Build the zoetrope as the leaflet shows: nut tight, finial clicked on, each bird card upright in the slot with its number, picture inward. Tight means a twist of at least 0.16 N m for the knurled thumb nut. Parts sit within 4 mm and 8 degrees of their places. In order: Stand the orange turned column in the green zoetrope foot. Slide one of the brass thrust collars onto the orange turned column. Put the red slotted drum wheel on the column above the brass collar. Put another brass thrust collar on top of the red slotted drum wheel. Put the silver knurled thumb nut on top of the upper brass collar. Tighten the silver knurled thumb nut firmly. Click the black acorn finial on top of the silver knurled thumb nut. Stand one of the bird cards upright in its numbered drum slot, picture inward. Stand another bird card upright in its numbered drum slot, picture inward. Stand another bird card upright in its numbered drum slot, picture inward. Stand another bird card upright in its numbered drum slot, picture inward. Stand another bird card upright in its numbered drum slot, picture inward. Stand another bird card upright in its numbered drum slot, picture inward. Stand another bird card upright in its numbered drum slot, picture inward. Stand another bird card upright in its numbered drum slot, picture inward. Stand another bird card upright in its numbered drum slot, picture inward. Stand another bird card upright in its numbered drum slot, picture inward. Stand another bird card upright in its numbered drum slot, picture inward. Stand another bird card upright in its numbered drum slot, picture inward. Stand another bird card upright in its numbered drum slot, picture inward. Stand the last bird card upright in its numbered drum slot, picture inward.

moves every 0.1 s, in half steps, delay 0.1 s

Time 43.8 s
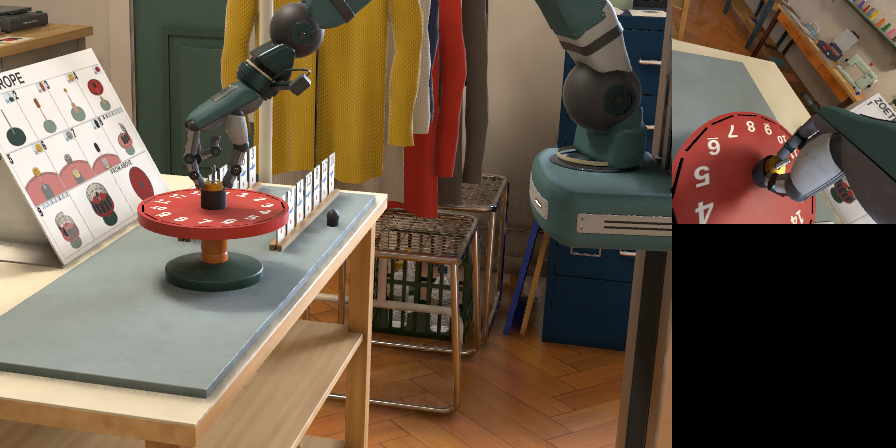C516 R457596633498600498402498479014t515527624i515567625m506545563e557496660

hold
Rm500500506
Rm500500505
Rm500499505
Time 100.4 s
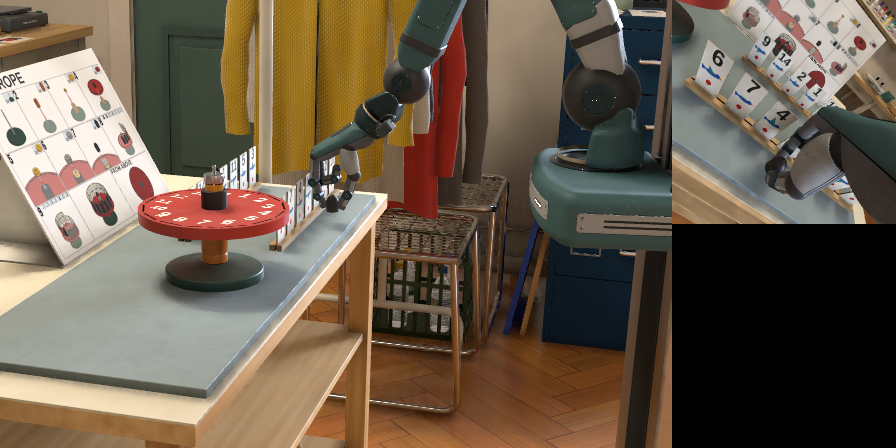C516 R499619698500600500405500531007t515531624i516561625m507544565e569490679

R456428431500478500500
R448444415500476500500
R443456406498476501500
R441460402498476501500
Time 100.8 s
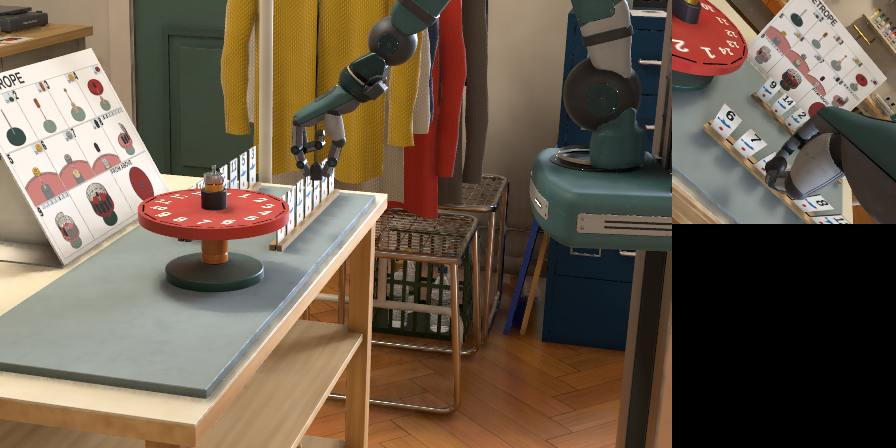C516 R491604686500600501402500518007t515531624i516561625m507544563e578487673

R441462402500476500500
R443462401500476500500
R443462400498478501500
R443460400498480501500
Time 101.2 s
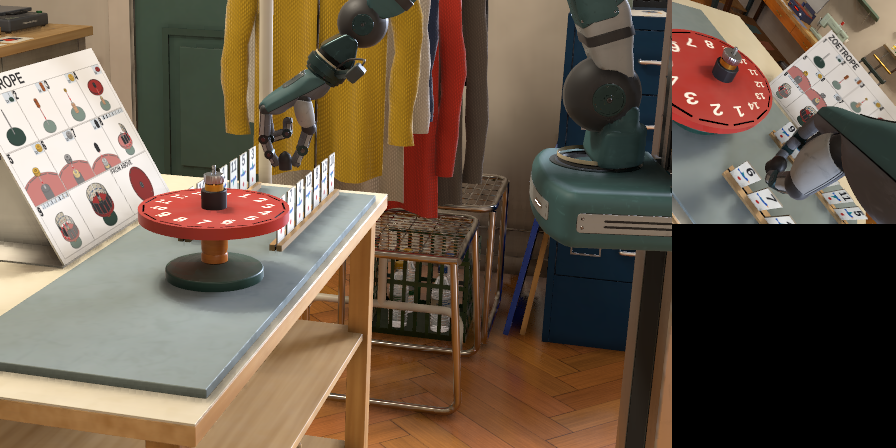C516 R479596668500600501400500500007t515531624i516561625m507544563e576488670

R443462400498480501500
R443462401500482500500
R444462403498482501500
R445462405498484501500
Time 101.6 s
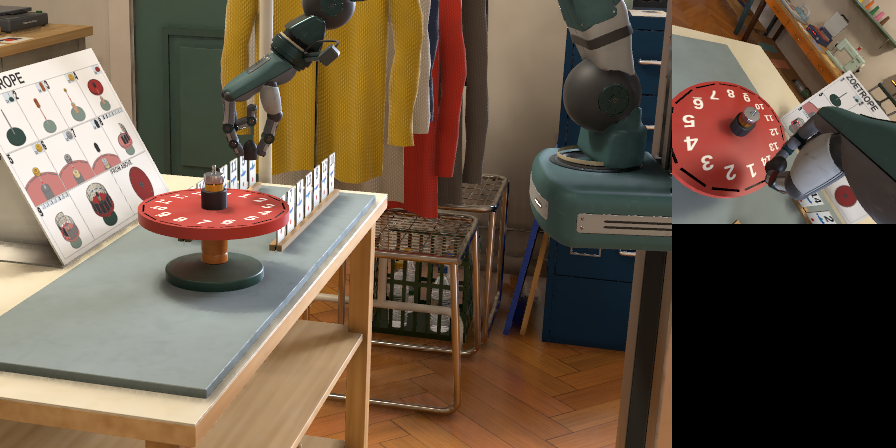C516 R467588649501600501401501486007t515531624i516561625m507544563e570490666

R457476422498488501500
R473500450498492501500
R489512474
hold
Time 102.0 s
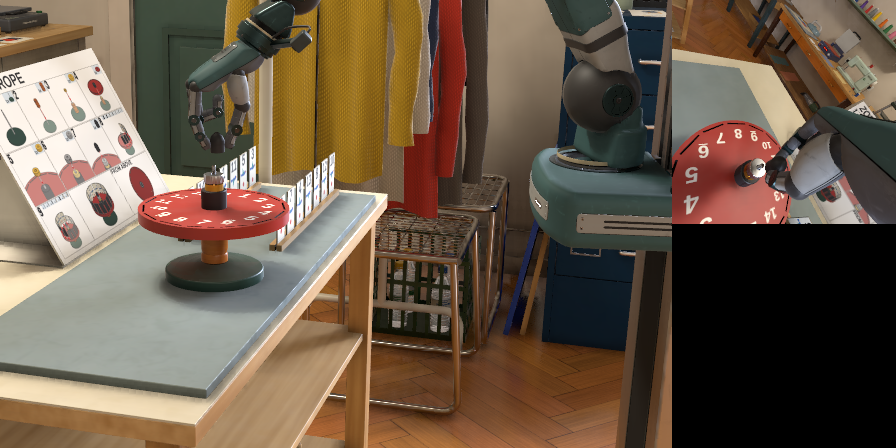C516 R458584633501600501403501477007t515531624i516561625m507544563e562493661

hold
R500502500
hold
R501506502
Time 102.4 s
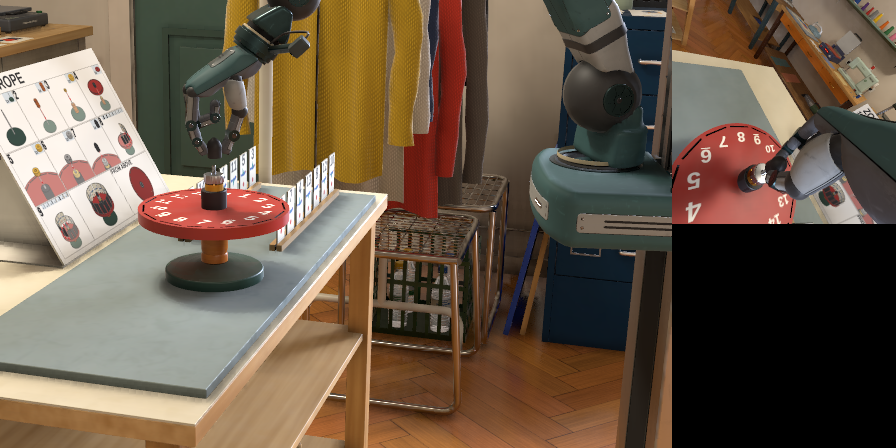C516 R457585632500600500403500477007t515531624i516561625m507544563e562493661

R501512502499502503500
R499516503497502503500
R499516503
R501516502
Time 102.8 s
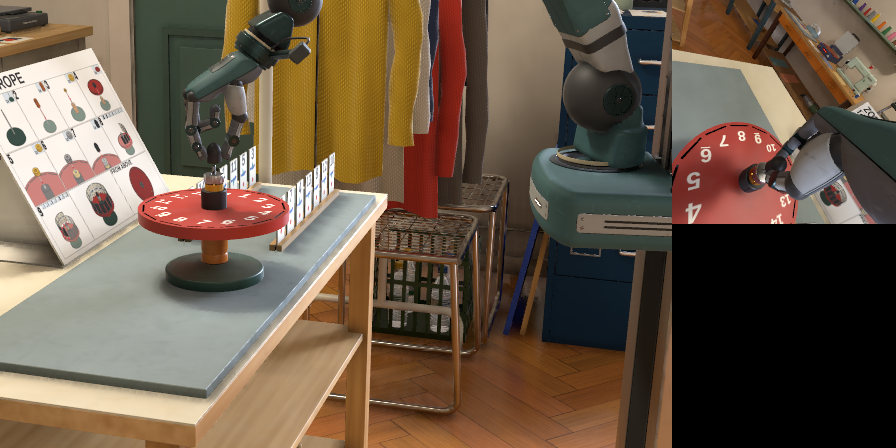C516 R457587633499600499402499478007t515531624i516561625m507544563e561494661

R500514500
R500510500
R500506500
R501504502
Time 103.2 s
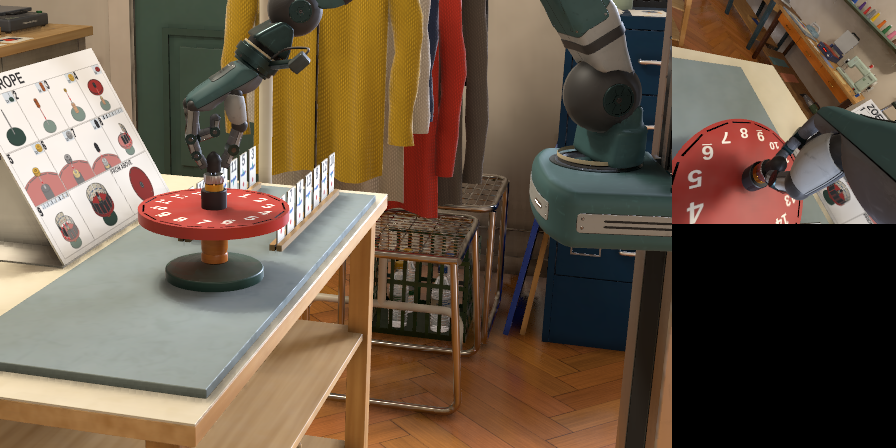C516 R457590633499600499402499478007t515531624i516561625m507544563e560494660

R500506500500500500500
R500506500
hold
hold
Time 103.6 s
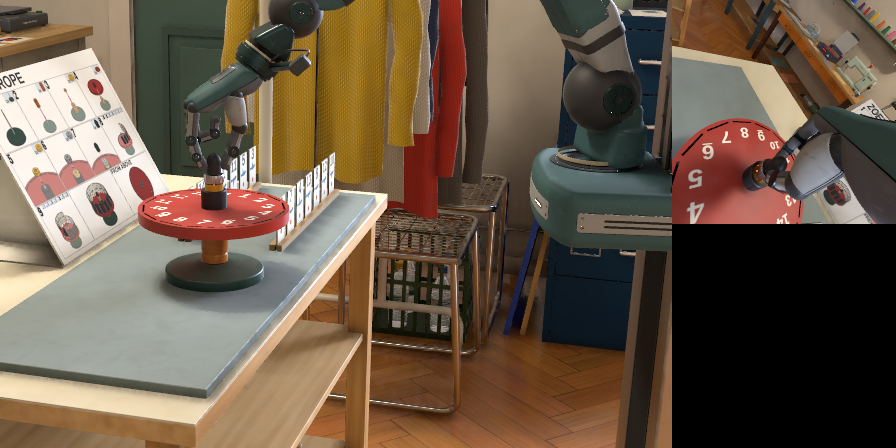C516 R457590633499600499402498478007t515531624i516561625m507544563e560494660

R500500500
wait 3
Rt501507498i500494498
R500502500t500501500i500499500
R501502502t500498500i500502500
Rt500496500i500504500
Rt500494500i500506500m500500502
Ri500506500m500499505
R500500500m500499507
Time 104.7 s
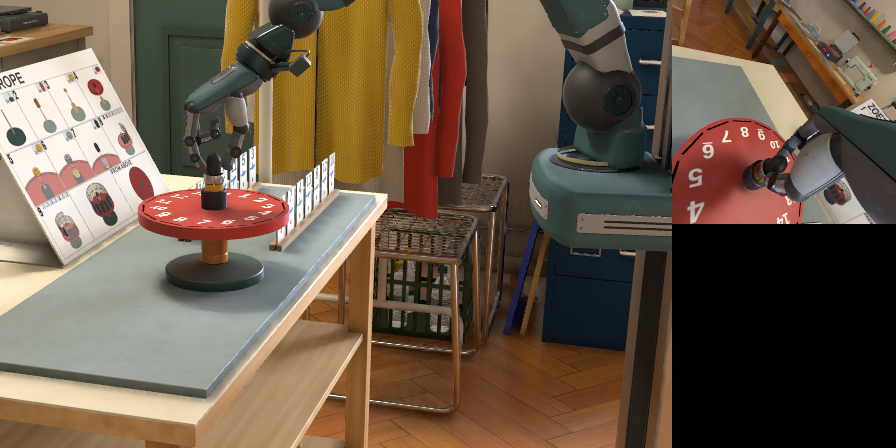C516 R457590633499600499402499478015t515526624i516567625m507544564e560494660

Rm499499507
Rt500499501m499500506
hold
hold
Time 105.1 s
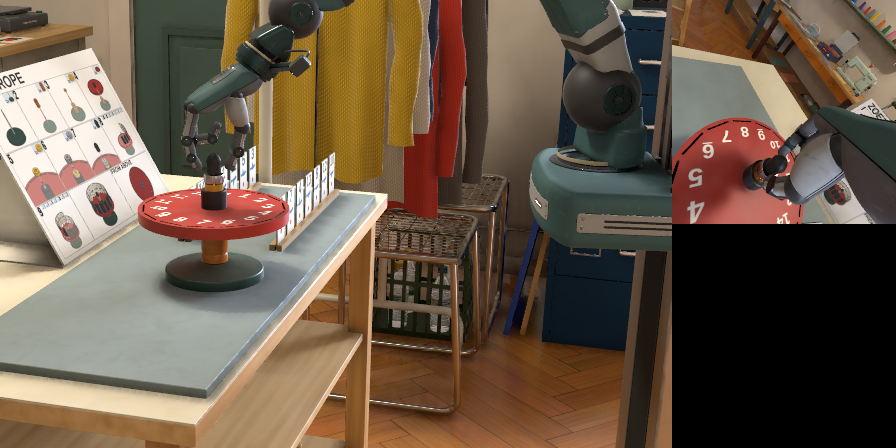C516 R457590633499600499402499478018t515524624i516570625m506543573e560494660

R500484500
R503470503t500503500i499497501
R519462519502502493500
R540468539505504483500t500506500i499496500
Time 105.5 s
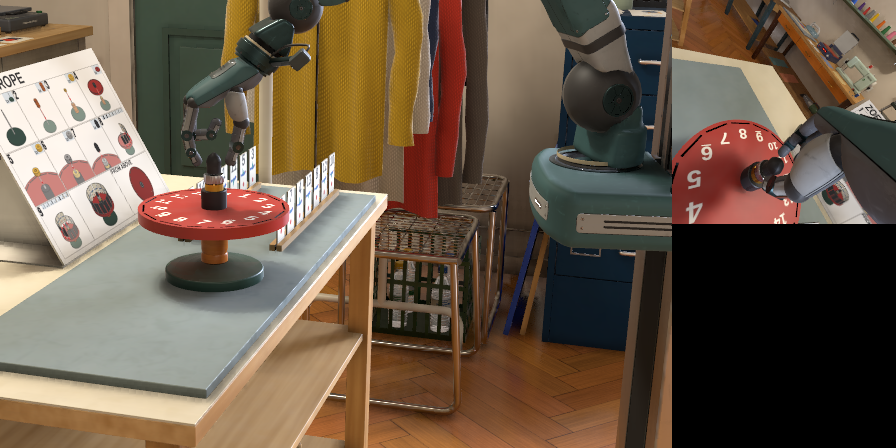C516 R457587633499600499402499478018t515524625i516570625m506543574e561494661

R556490554506506475500t500506500i500493500
R562522561507508472500t500503499i500495499
R549560548505506477500t500506498i501491498m500500499
R530584530503504486500t500502499i500497499m500500501
